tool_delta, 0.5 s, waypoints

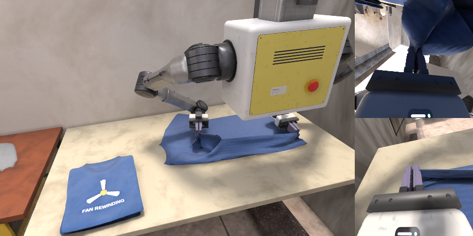R 541 622 926, 21 18 -96, -98 0 -21, 4. L 68 581 900, -9 19 -98, 100 0 -9, 4. Base. Camera 688, -3 49 87, 100 6 0

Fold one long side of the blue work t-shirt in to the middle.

R500500500500500500497 L437524521485505497496 B500500500
